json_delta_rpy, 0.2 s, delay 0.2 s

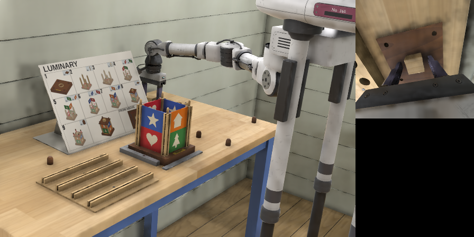R 919 -82 864, 0 1 -100, 99 17 0, 66. Base. Camera -576 1338 1509, 64 -69 -33, -71 -70 7

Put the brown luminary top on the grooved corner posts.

{"arm": {"grip": 0.24}}
